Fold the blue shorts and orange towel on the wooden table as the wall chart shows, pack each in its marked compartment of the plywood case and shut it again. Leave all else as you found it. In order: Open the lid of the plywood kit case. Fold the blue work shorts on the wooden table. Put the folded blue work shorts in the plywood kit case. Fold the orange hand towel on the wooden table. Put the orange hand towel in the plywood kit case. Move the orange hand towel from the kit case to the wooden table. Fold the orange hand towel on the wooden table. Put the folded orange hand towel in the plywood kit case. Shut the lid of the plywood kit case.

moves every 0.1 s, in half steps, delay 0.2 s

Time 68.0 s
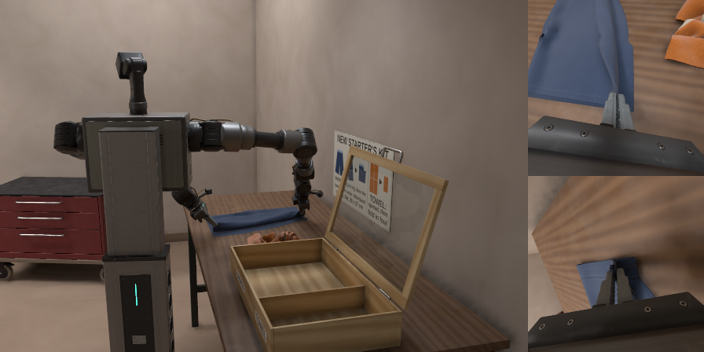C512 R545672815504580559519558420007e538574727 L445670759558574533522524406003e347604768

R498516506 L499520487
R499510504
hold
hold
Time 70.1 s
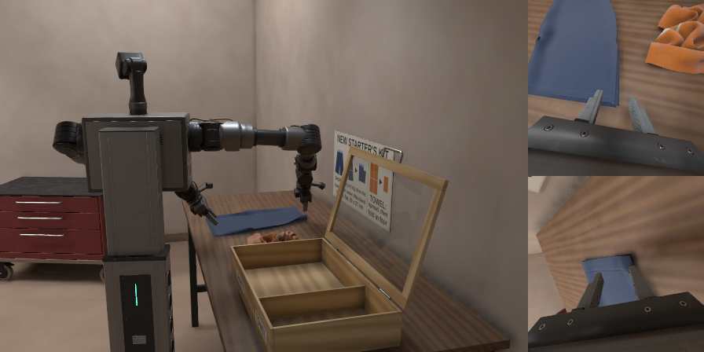C512 R547660806505584554520552417047e542567716 L446660750557577529522520405046e350616760

R498482496491500499500 L500482500495500504500e516474509
R498492499 Le507488505
hold
hold
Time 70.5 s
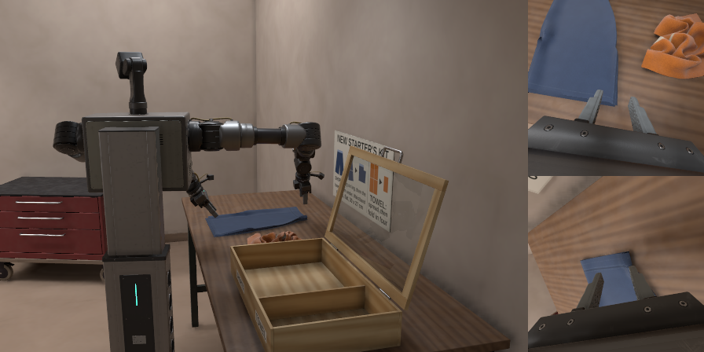C512 R546653805507589545521543412047e542565717 L446653750555580525523514404046e355610762

R478500497497502501500 L484500509501502503500e491484516
R452498496496506502500 L467500516499504504500e477464533
R419498495493508503500 L445500530500508507500e458442551
R398498493493510503503 L428500538498510511503e444434553
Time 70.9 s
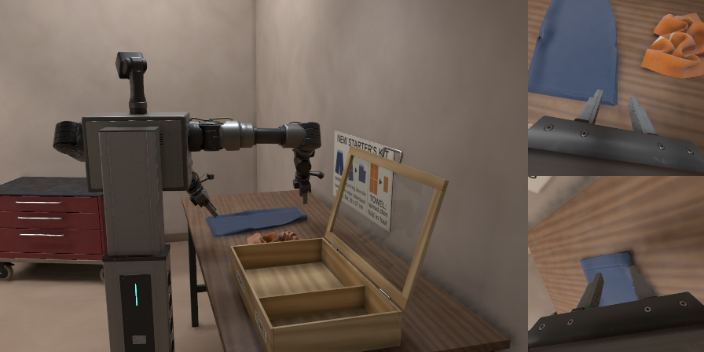C512 R545653804507589544521542412047e542565717 L445653750554581524522514403046e354608763

R388498490492512504500 L420500542498512513500e437446546
R385498491492512504503 L420498542498512513504e434450539
R388500490492512504500e480494561 L423500541498512513500e431462533
R388500490492512504500 L423500544498512513500e430470524
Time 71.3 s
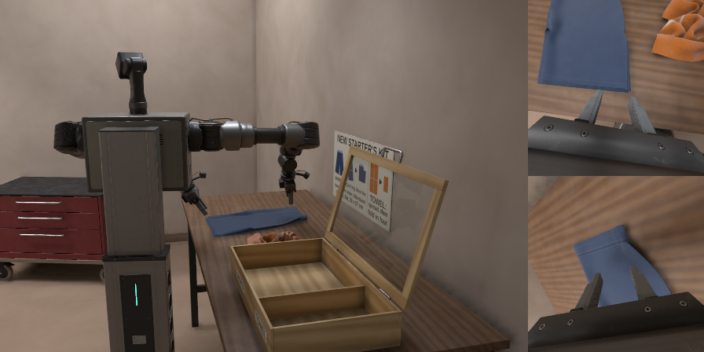C512 R527653803508591540514539409050e541565722 L433653757550584520515515402048e344597773

R388500490491512503500 L422500543499512512500e430470520
R385500491489512505503 L420498542499514512500e432452521
R388500490491514506500 L422500543498512513500e436452519
R386498489491514506500 L422498543498512513504e436464512
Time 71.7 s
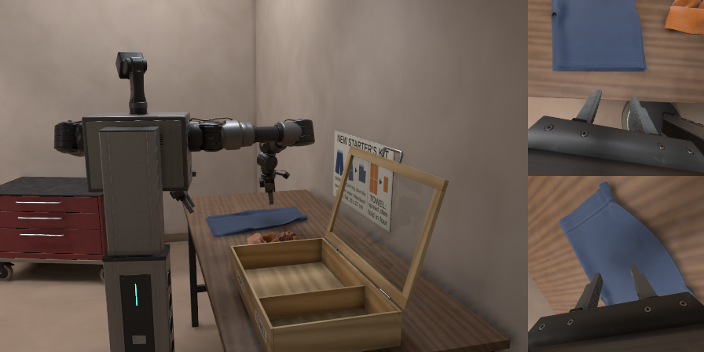C512 R504653801509594534505534406050e536564735 L417653765544588516506515401050e330590778

R388500490492512504500 L423500541498512513500e437472507
R385500491492512504500 L422498543499512512505
R383498490491512506500 L420500545499512512500
R383498490489512505503e404474594 L420500542498512513500
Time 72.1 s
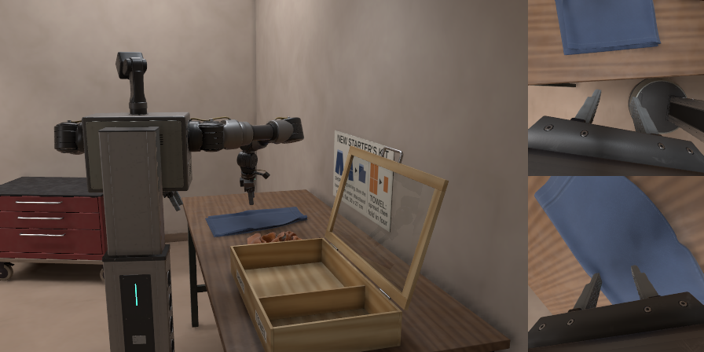C512 R482653799508596528495528404053e525563753 L401653773537592511496514401054e317582781

R388498490491512503500 L423498541498512513500
R388498490492514504500e386460584 L422498543498512513500
R389500489491514506500e389472569 L420500542499512512503
R388498490492512504500e394482558 L422498543501512513500
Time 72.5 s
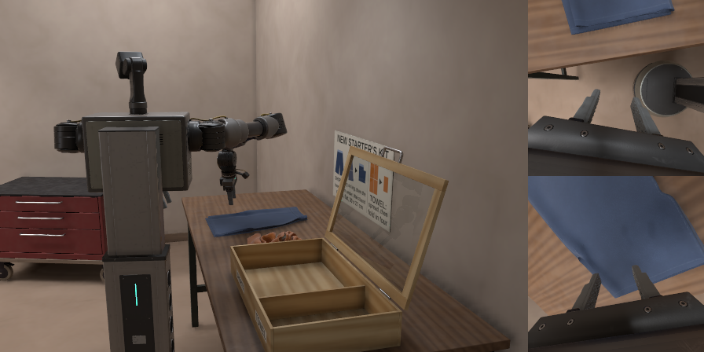C512 R459652797508597522486523404056e507560771 L386653782530595507486512402055e305578780

R388498490492512504500e394494548 L423500541500512514500
R385498491492512504504e387482544 L422498543498512513500
R385498491491512506500e386482535 L419498544498512513500e469458496
R388498490491512506505e391494527 L422498543499512512503e471452497
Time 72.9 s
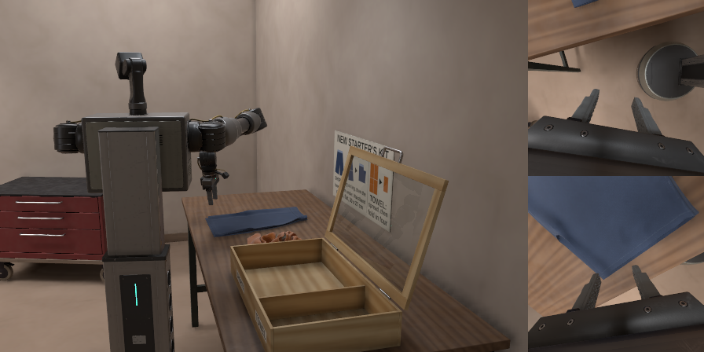C512 R436652794506599516477517404056e485556783 L370652791522597505477510403058e296573779

R386500489492512504500 L422500543501512513500e478464497
R388498490492512504500 L424496543501512513500
R388498490492512504500 L422496543498512513500
R385498491491512506500 L420498542498512513500e486472495
